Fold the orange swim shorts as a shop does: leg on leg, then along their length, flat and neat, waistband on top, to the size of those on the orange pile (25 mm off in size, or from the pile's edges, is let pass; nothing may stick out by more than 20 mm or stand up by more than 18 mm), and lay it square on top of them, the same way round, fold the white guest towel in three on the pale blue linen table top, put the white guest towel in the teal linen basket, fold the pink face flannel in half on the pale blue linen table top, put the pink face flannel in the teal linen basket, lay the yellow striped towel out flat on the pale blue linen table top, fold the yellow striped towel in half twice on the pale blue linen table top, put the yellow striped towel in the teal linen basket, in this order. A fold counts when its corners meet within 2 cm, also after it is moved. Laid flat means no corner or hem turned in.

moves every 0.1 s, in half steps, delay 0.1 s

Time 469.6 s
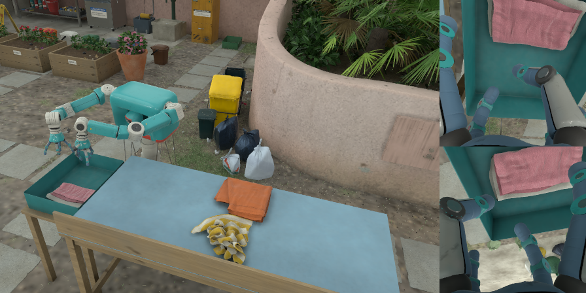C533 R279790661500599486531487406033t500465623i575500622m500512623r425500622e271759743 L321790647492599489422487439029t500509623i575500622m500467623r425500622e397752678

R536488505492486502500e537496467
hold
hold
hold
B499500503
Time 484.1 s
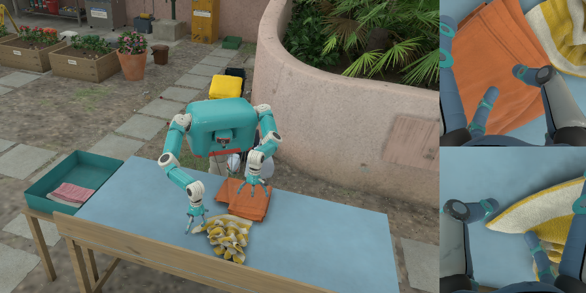C533 R489816555505600497586494449045t500471623i592500612m500529623r406500610e452768620 L562791586503599487487487402029t500509623i575500621m500467623r425500622e593753661

R500502506
R500508506
R502512506
R502514508
R502516508
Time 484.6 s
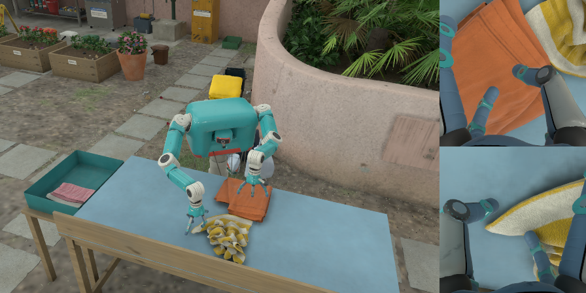C533 R489818555505600497586494448045t500471623i592500612m500529623r406500610e452769620 L562791586503599487487487402029t500509623i575500621m500467623r425500622e593753661

R500516506
R500514506
R502514506
R502512506
R502510506
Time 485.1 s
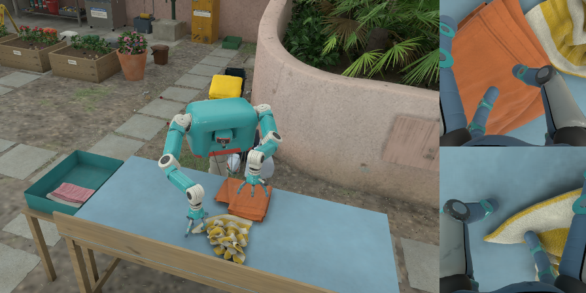C533 R489822555505600497586494448044t500471623i592500612m500528623r406500610e452771621 L562791586503599487487487402029t500509623i575500622m500467623r425500622e593753661

Rm500501500
hold
Rm500502501
R500504508
Rt500504500m500498501r498500498
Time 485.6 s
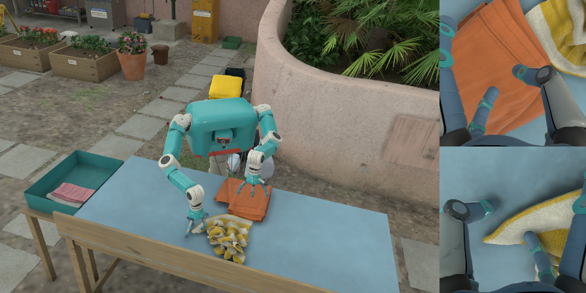C533 R489823555505600497586494449043t500471623i592500612m500528622r406500610e452771621 L562791586503599486487487402029t500509623i575500621m500467623r425500622e593753661

R502504506500500498500t500505500m500497501
R504504504t500505500m500496501
R504504504500500498500t500505500m500496500
R506504504498500498500t500505500m500496500
R506504504498500498500t500505500m500496500
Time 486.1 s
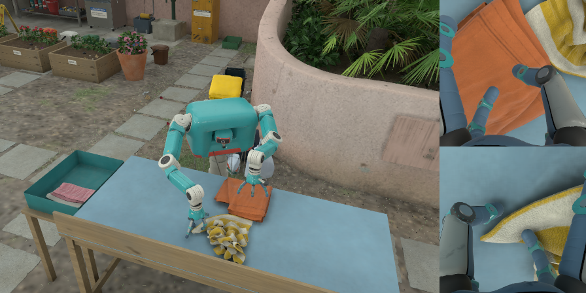C533 R490822554507600496585492449032t500478623i592500612m500524623r406500611e452771621 L562791586503599486487487402029t500509623i575500621m500467623r425500622e593753661

R506504504500500498500t500505500m500497501
R506504504500500498500t500505500m500497501
R506502504498500496500t500505500m500497501
R506502504498500496500t500505500m500497501
R506502504498500496500t500505500m500497501
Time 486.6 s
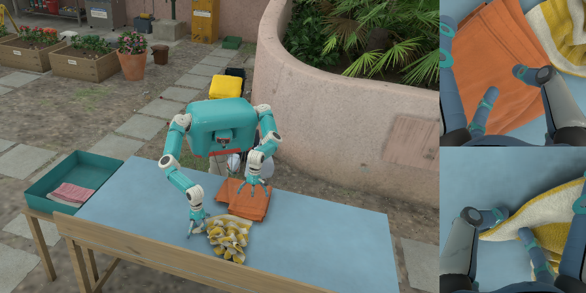C533 R491823553510599494585488449019t500485623i592500612m500518623r406500611e452772621 L562791586503599486487487402029t500509623i575500621m500467623r425500622e593753661

R506502504496500494500t500505500m500496501
R506502504496500492500t500506499m500496500
R506500502496500492500t500506499m500495500
R506500502494500490500t500506500m500494500
Rt500506500m500494500
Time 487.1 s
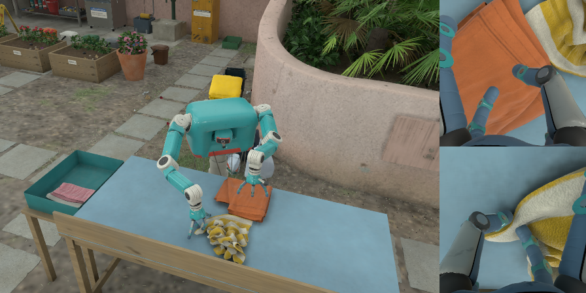C533 R493822552517598490584480449009t500491624i592500612m500514624r406500611e450773622 L562791586503599486487487402029t500509623i575500621m500467623r425500622e593753661

Rt500506499m500493499
Rt500501499m500491498
Rt500506497m500489495
Rt500515491i502500498m500477486r501500500 L502502512
R500504506t500523484i499500501m500468475r503500502
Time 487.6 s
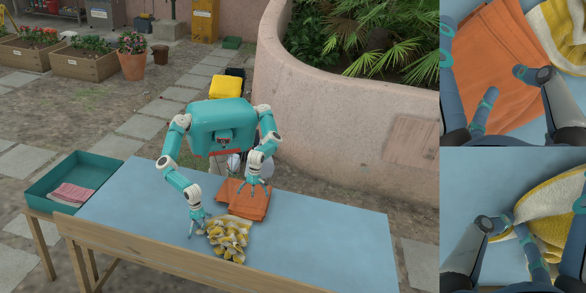C533 R493822552519598489584478450003t500495624i592500612m500511625r406500610e448774622 L562791586503599486487487402029t500509623i575500621m500467623r425500622e593753661

Rt500525481i497500503m500465471r505500504
Ri496500503r504500503
Rt500524482i496500503r503500502
Ri496500503
R500502506 Lt500509500i518500490m500508500r483500490
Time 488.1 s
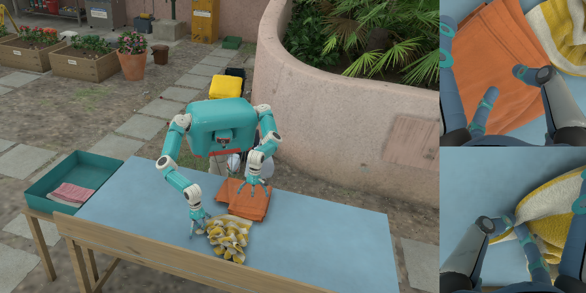C533 R493822552519598489584478450001t500496623i588500616m500510624r415500618e448774622 L562791586503599486487487402029t500509623i575500621m500467623r425500622e593753661

R498498508500504500500r499500499 L504502514t500516499m500504500
R498492508500508500500 L507502516500498502500t500517500i513500492
R496486510500510500500 L511502516500496502500t500513500i508500493r491500493
R496482512498512498500r497500498 L513502518500496502500r494500495
R492480514498516498500e478494501 L513502518500496500500t500503500
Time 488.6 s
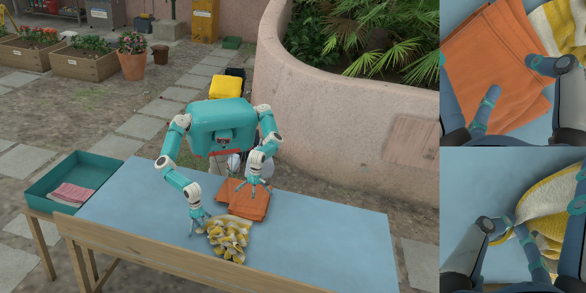C533 R492820553519597487580477445001t500496623i585500618m500510624r419500620e446774623 L564791586502599487489487402043t500528623i593500611m500471623r407500611e595754661

R490478514500520500500 L513502518500494500500
R489480516500522500500 L515504520500494502500i501500500
R489484518500522498500 L517504519500494502500
R485488520500522498500 L517502517500494502500
R483488521500522500500 L517502517500494502500
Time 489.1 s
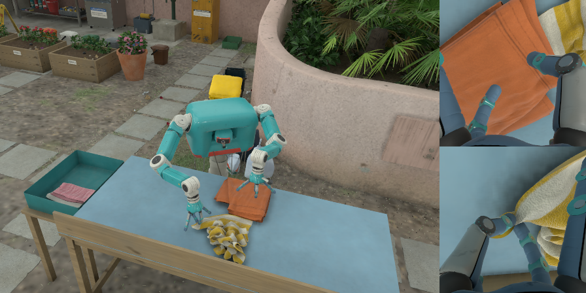C533 R489815556517597483568476431001t500496623i585500618m500510624r418500620e440774624 L567791589503599487494487401045t500529623i597500608m500471623r404500609e600756661

R483490521500522502500 L517504517502492502500
R481490523500522500500 L516502515502492502500
R477492525500522500500 L516502515500494502500
R475492525500522500500 L517504517500494502500
R477492525500522500500 L517504517500494502500
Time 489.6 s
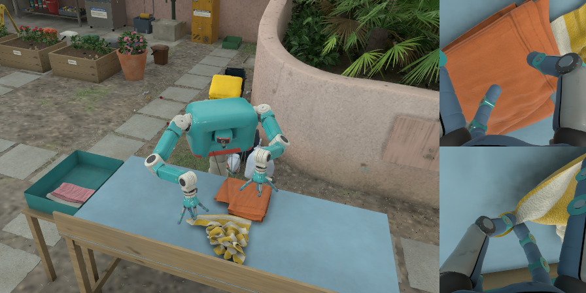C533 R483813561513597479552476418001t500496623i585500618m500510624r418500619e432775627 L571792592503599488501488401045t500529623i596500609m500471623r404500609e605759663

R473494527502522500500 L516502515500494500500
R471494527502522502500m500466472 L514504516502494500500
R469494527500522502500 L514504516502494502500
R467496529500522500500 L516502513500492502500
R465496531500520500500 L516502513500492502500
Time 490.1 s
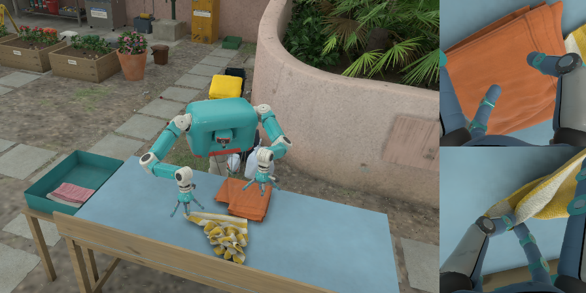C533 R474811568508597477534476409001t500496623i585500618m500510624r418500619e424776630 L575792595503599489507488401045t500529623i596500609m500471623r404500609e610761664

R465496531500520500500 L514504516500494502500
R467498529500520500500 L514504516500496500500
R471498527502518500500 L514502512500494500500
R475498523502514500500 L512502510e480482491
R481500519500512500500 L508502510500496502500e482478491
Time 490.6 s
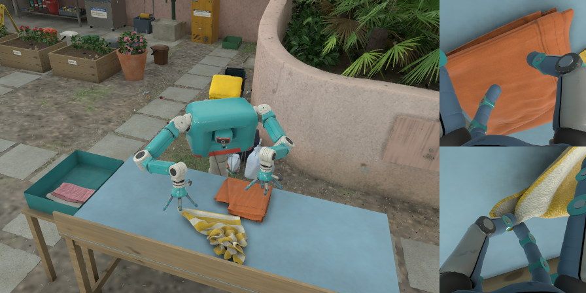C533 R465810574504597476517476404000t500496623i585500618m500510624r418500619e415777636 L579793597503599489513488401045t500529623i596500609m500471623r404500609e613763665

R487500516500510502500 L506500510e478478489
R492500510 L504500508
hold
R502500504
hold
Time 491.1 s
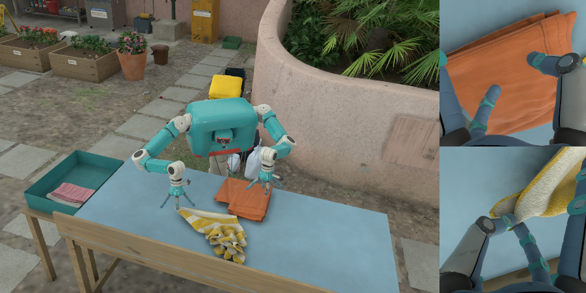C533 R462810577502597476512476404000t500496623i585500618m500510624r418500619e412776638 L580793598503599489514489402045t500529623i596500609m500471623r404500609e616762666

hold
hold
L502502506
R504500504 L504502506
hold
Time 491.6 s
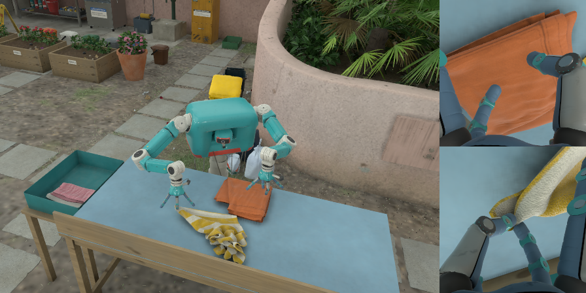C533 R462810577502597476512476404000t500496623i585500618m500510624r417500619e412776638 L580793598503599489514489402045t500529623i596500609m500471623r404500609e616762666

hold
R504500502
hold
R500500506500502498500 L504502506
R494500512 L504502508500498500500
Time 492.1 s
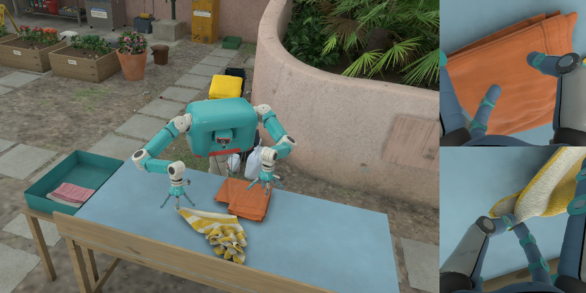C533 R462810577502597476512476404000t500496623i585500618m500510624r417500619e412776638 L580793598503599489514489402045t500529623i596500609m500471623r404500609e616762666

R487500516500506500500 L506502510502496500500
R481500521500508502500 L510502510502496502500
R477500525500508500500 L512502512500496502500
R473502529500510500500 L514502514500496502500
R469500533500512500500 L514502514500494500500e486484492
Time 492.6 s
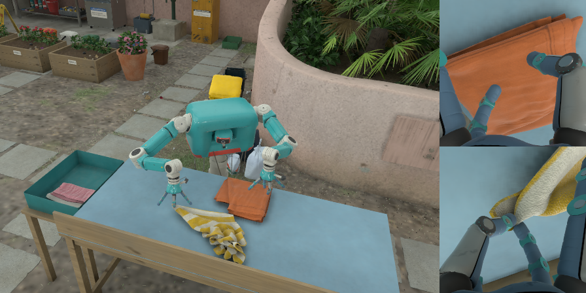C533 R457810581502597476506476403000t500496623i585500618m500510624r417500619e407776642 L582793599503599490517489402045t500529623i596500609m500471623r404500609e618763667

R467500535500512500500 L514504514500492500500e488480492
R467500535500514500500 L516502513500494502500e488484492
R467500537500514500500 L516502515500494502500
R469502537502512502500 L516504513500494502500
R469502537502512502500 L516502513500494502500e484488491
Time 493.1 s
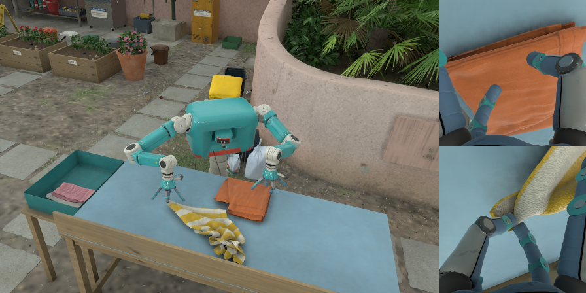C533 R447810590499597476494476403000t500496623i585500618m500510624r417500619e398774650 L586793602503599490523490403045t500529623i596500609m500471623r404500609e623762669

R469502537500514500500 L516504513502492502500e486486492
R469500539500512500500e465482545 L516504515502492500500e486484490
R469500539500510500500 L516504513500494500500e488486492
R469500537500510500500 L516502513500494502500
R469502539500508500500 L516502515500494502500
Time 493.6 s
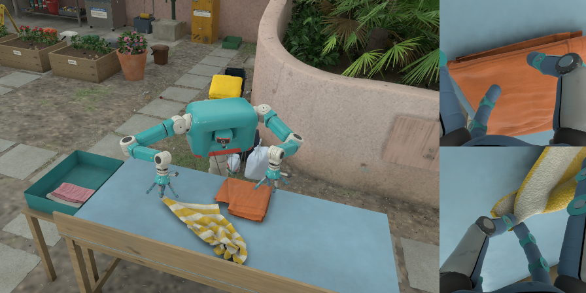C533 R438811599496597476484476404000t500496623i585500618m500510624r417500619e390769661 L590794604503600491529490405045t500529623i596500609m500471623r404500609e628761671

R471502539500508500500 L516502513500494502500
R471502541500508500500 L516504513502492502500e488482490
R471502541500510500500 L516504513502492500500e488480490
R471502539502510502500 L516502513500494500500e486484488
R473500537500508502500 L516504513500494502500
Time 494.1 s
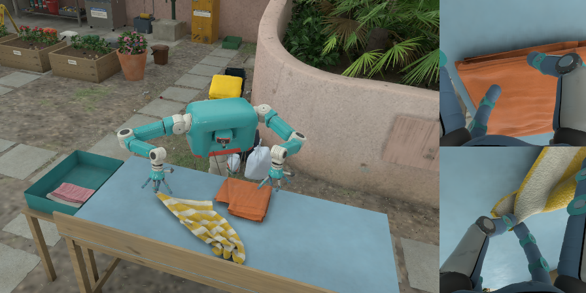C533 R429811610494597476476476406000t500496623i585500618m500510624r417500619e383765673 L594794607503600492536492407045t500529623i596500609m500471623r404500609e632760673

R477500535500508500500 L514504512500494502500
R481502533500506500500 L512502512
R485502526500506500500 L510502510500496500500
R489502522 L508502508
R493500516 L506502506
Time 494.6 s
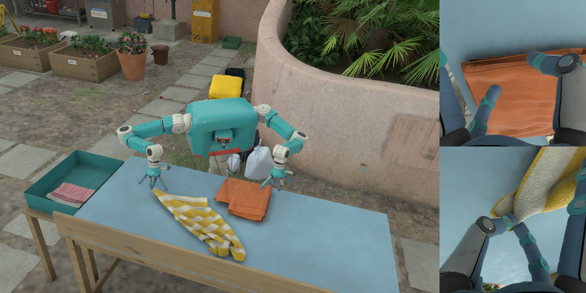C533 R423811617493597477470476408000t500496623i585500618m500510624r417500619e380766684 L597795609503600493540492409045t500529623i596500609m500471623r404500609e635760676

hold
R502500504500502500500
hold
hold
hold
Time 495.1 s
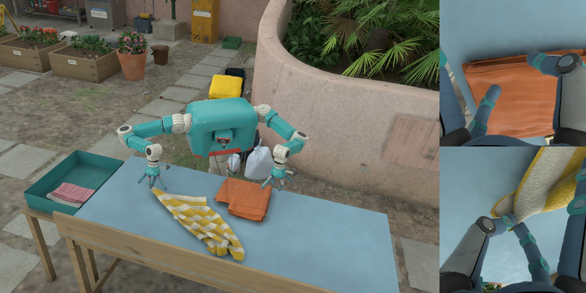C533 R422812618492597477470476408000t500496623i585500618m500510624r417500619e380767686 L598795610503600493540492409045t500529623i596500609m500471623r404500609e636760676

R504500502
R506500500500498500500 B500500499
L500502502 B500500497
R506498502 L498502502 B500500495
R506498502 L494500500 B500500493
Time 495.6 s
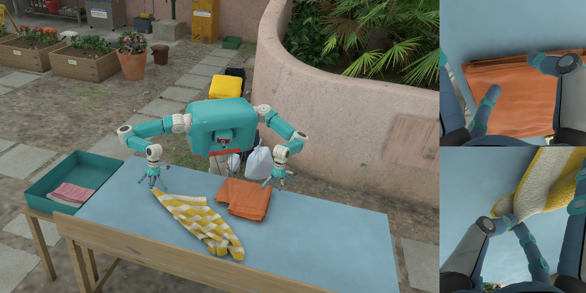C533 R422812618492597477470476408000t500496623i585500618m500510624r417500619e380766686 L597795609503600493540492409045t500529623i596500609m500471623r404500609e636760676

R506498500 L492500500500502502500 B500500491
R508500498500498500500 L494502500 B500500490
R512500494 L496502500 B500499490
R514500492500498500500 L498502500 B500499489
R516500488500496500500 L498504498500502500500 B500498488
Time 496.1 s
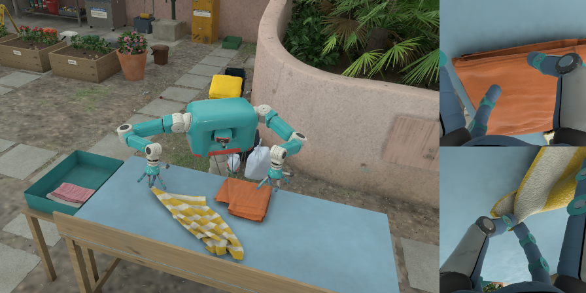C533 R421811620492597477469475408000t500496623i585500618m500510624r417500619e379766687 L592795607502600493536492407045t500529623i596500609m500471623r404500609e633760672

R518500485500496500500 L496504498 B500498487
R519500483500496500500 L496504498 B500497487
R521502481500494500500 L498504498 B500497485
R523502479500494500500 L496504496 B500496484
R523500479500494500500 L494502498500502500500 B500495483
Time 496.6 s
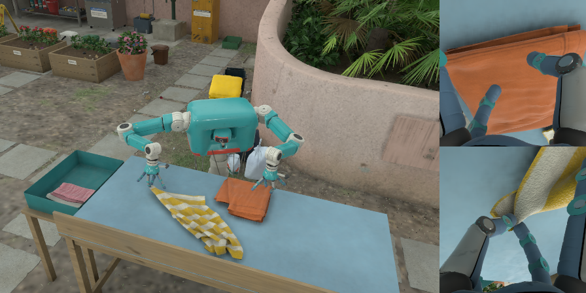C533 R420812621492597477468475409000t500496623i585500618m500510624r417500619e379764687 L585795602502600493531492405045t500529623i596500609m500471623r404500609e629760665

R525500479500494500500 L494502500 B500495482
R527500477500494500500 L496502500 B500494481
R529500475500494498500 L496502500 B499493481
R531500473500492498500 L496502500 B499492481
R531500473500492500500 L498500502 B498491479
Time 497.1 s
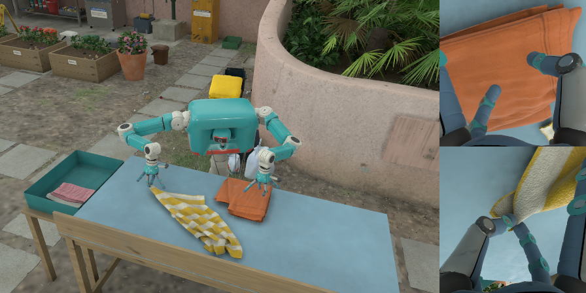C533 R420811621492597477467476409000t500496623i585500618m500510624r417500619e380765688 L575795597501600493523493403045t500529623i596500609m500471623r404500609e623759657

R527502477500492500500 L490500504500502500500 B497491475
R524498489498492500500 L486496510 B497490471
R522494499498494500500 L483490519498504500500 B497490470
R524490499498494500500 L489488522 B496488469
R526496487498492500500 L486496514498502502500 B495488465
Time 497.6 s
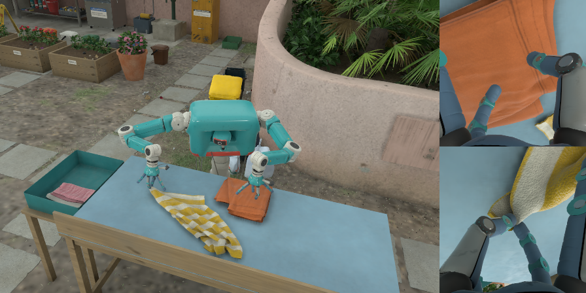C533 R421812619492597478467476409000t500496623i585500618m500510624r417500619e380767691 L565795591501600493515493401045t500529623i596500609m500471623r404500609e619759650

R521498483498492500500 L482500509498502502500 B495487461
R522496487498494498500 L474496515498506502500 B495486459
R522498485500494498500 L469492521498510500500 B494485460
R521500479500492498500 L465488529496512500500 B493484460
R523498475498492498500 L461484533494514502500 B494483460
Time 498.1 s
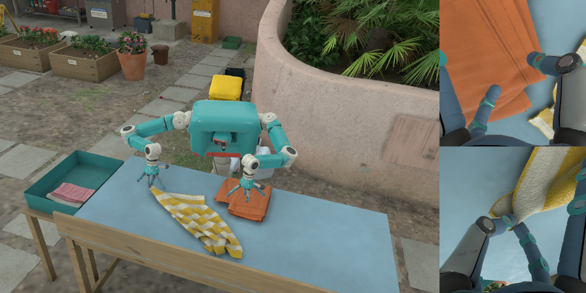C533 R419811621491597478466476409000t500496623i585500618m500510624r417500619e381770696 L553796586500600494509494401045t500529623i596500609m500471623r404500609e610758640

R525498473498492500500 L463486531494514502500 B495482460
R525502471498490500500 L467490529496512500500 B495482461
R531502467498490498500 L481492527 B496482464
R541498465498490498500 L497494522 B497483465
R543500463500490500500 L501496518 B498483469
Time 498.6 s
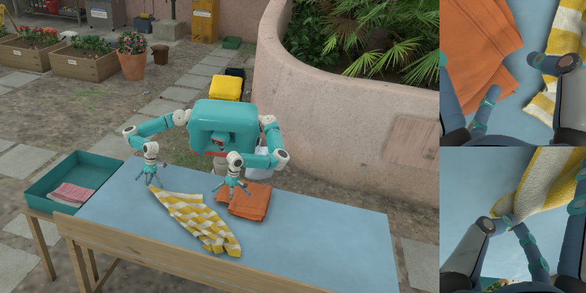C533 R416811624491597478465476410000t500496623i585500618m500510624r417500619e382774702 L533795587499600492494492400045t500529623i596500609m500471623r404500609e597758632

R545500461500488500500 L505496518498504502500 B497484473
R549498462498488498500 L509494520 B497484475
R545498465498490498500 L505494520 B497485472
R537502471500492500500 B497485472
R535500475500492500500 B496486472
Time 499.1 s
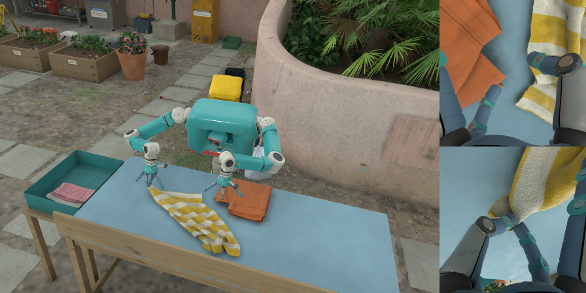C533 R418811621492597477466476409000t500496623i585500618m500510624r417500619e385778699 L523795586498600492486492401045t500529623i596500609m500471623r404500609e590758625

R535498475498492498500 B497486471
R531500475498492498500 B498486471
R531502475500492498500 B498487473
R537498473500492500500 L499496520 B498487475
R537498475500492500500 L503494520 B499488474
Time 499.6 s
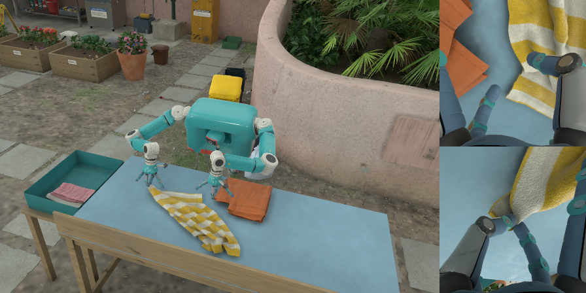C533 R418812622492597477467476409000t500496623i585500618m500510624r417500619e388779701 L511795587498600493479492403045t500529623i596500609m500471623r404500609e581758621

R529500477500494500500 B499488475
R529500479500494498500 L497496518 B499488478
R533498481498492498500 L503496520498504502500 B499489478
R529500481498494500500 L501496518 B499489478
R527500483500494500500 L499496518 B499489479
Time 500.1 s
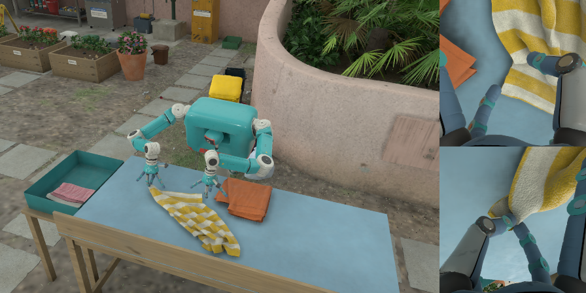C533 R419811622492597477467476409000t500496623i585500618m500510624r417500619e391780701 L504795588497600493474492404045t500529623i596500609m500471623r404500609e575758617

R527498483500494498500 L501496518 B500490481
R528498485500494498500 L503496518 B500490482
R526498485498494500500 L501496518500504500500 B500490484
R526498487498494500500 L503494518 B500491484
R522498489 L503494518 B500491486
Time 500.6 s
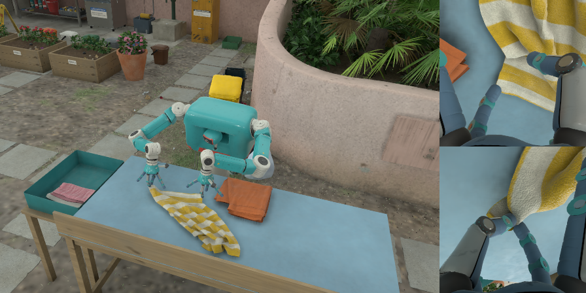C533 R419811621492597477468475409000t500496623i585500618m500510624r417500619e394780701 L499795589498600493470493405045t500529623i596500609m500471623r404500609e571759615

R520498491500496500500 L503496518498504502500 B500491488
R520498491500494500500 L505496516 B501492489
R518500493 L504496514 B501492491
R516500495 L505496516498504502500 B500492493
R518496495498496500500 L507496516
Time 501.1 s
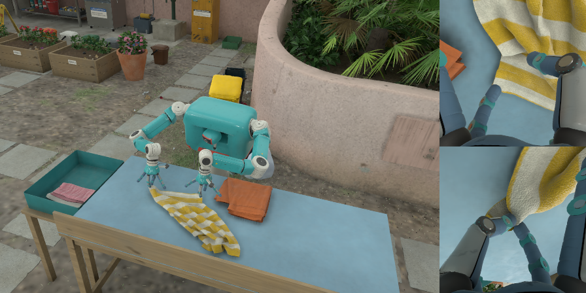C533 R420812620492597478468476408000t500496623i585500618m500510624r417500619e395779700 L497795589497600493469492405045t500529623i596500609m500471623r404500609e570759613

R516496497 L507496516500504502500
R512498498 L502498514
R512498500 L502498514500502500500
L503496516
R510496504 L501496518498504502500
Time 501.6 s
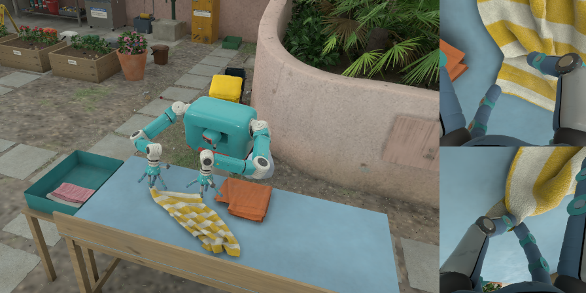C533 R422811619492597477469476408000t500496623i585500618m500510624r417500619e396779699 L499795589498600493470493405045t500529623i596500609m500471623r404500609e571759613

hold
L497496518
hold
hold
R504498506 L491496526498504502500 B500500500
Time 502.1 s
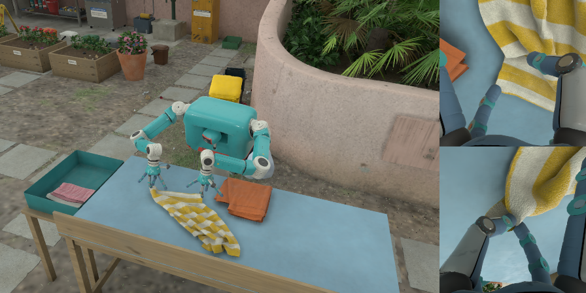C533 R422811619492597477469476408000t500496623i585500618m500510624r417500619e397779699 L499795589497600493470493405045t500529623i596500609m500471623r404500609e571759613

R500498506 L485496536500502502500
R498496508 L477498547500500500500e454494507
R496496508498496500500 L474500549500500500500e454488507
R492498510 L470500555500498500500e448492510
R488498510 L468502559500498500500
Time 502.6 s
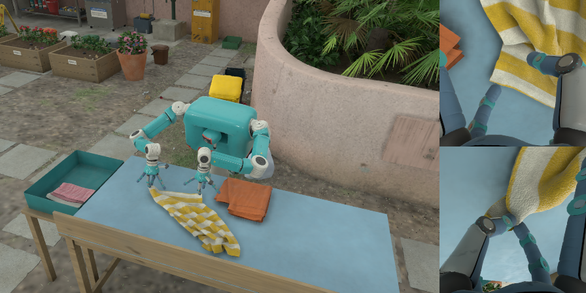C533 R419812620492597477469476408000t500496623i585500618m500510624r417500619e396779701 L494795595498600493474493404045t500529623i596500609m500471623r404500609e569758613

R488498510496498500500 L468504559500496500500
R488498510 L468506557502496500500
R488498510498496500500 L470508553502496500500
R488498510 L472510549502494500500
R488498510498496500500 L471510547500494500500
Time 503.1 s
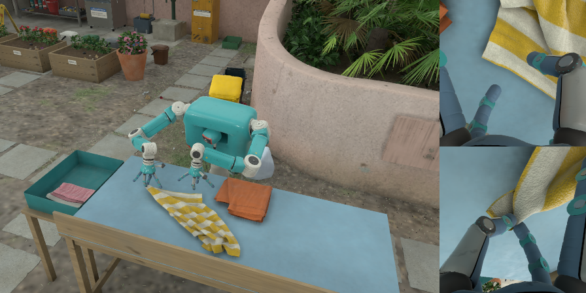C533 R414812622492597476471474408000t500496623i585500618m500510624r417500619e393779704 L486797607499600494480494402045t500529623i596500609m500471623r404500609e560759615

R488496510 L473510545500494500500
R488498510 L475512541502494500500
R488498508498498500500 L477516537502494500500
R488498508496496500500 L477518535502496500500
R488498510 L477520533500496500500
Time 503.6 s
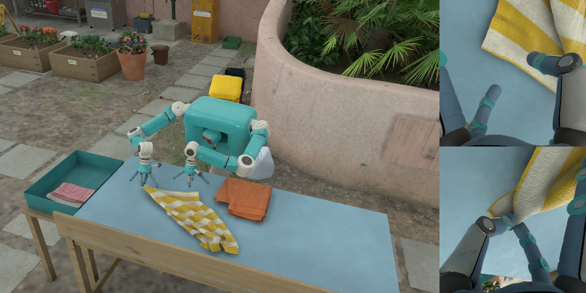C533 R408812623492596475472474408000t500496623i585500618m500510624r417500619e390779708 L478801616499600494486494401045t500529623i596500609m500471623r404500609e552761618

R488498510 L479526531
R488498510498496500500 L483534527
R490498508 L485538520
R492498508 L487536518
R496496506 L493530516
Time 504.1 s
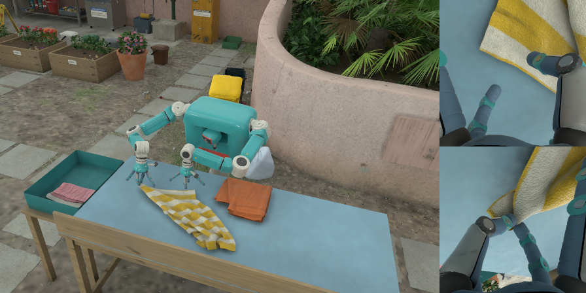C533 R403812625492596474473473408000t500496623i585500618m500510624r417500619e388778711 L473809621499600494487494401045t500529623i596500609m500471623r404500609e547765621

R500496506 L496524512
L498512508
hold
hold
hold
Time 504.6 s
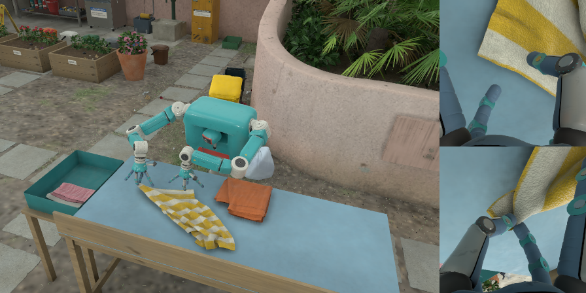C533 R402812625492596474473473408000t500496623i585500618m500510624r417500619e387778712 L472813623499600494487494401045t500529623i596500609m500471623r404500609e546768622

hold
R506498504
R504498504 L500500506
hold
L500500508
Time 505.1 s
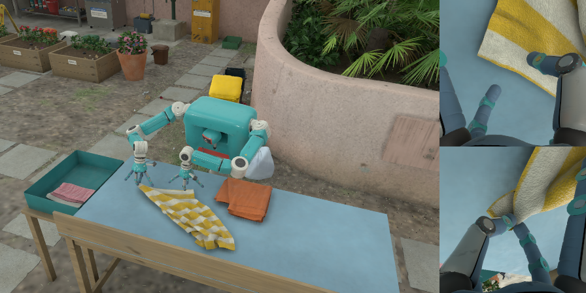C533 R401813625492596474473473408000t500496623i585500618m500510624r417500619e387778713 L471813622499600494488494401045t500529623i596500609m500471623r404500609e545768622

hold
hold
L502500508500498500500
L502500510500496500500
L502502512500494498500
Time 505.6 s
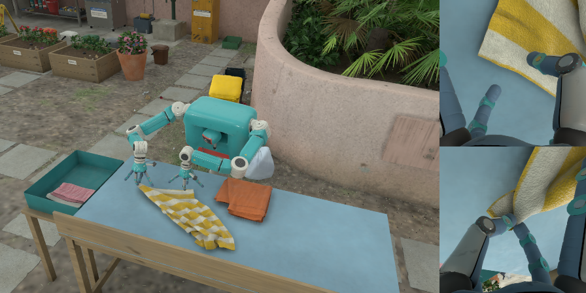C533 R401813625492596474473473408000t500496623i585500618m500510624r417500619e387778713 L471813623499600494489494401045t500529623i596500609m500471623r404500609e545768623

L504504514500494498500
L504508514500492500500
L504510514500490500500
L502512514500490500500
L502514514500490500500
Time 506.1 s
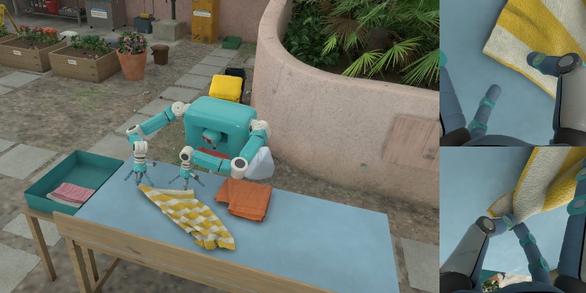C533 R401813625492596474473473408000t500496623i585500618m500510624r417500619e387778713 L472815625500600494496494400045t500529623i596500609m500471623r404500609e545769623

L504516512500490500500
L504516510500490500500
L502516508500490500500
L502518506500492498500
L502518506
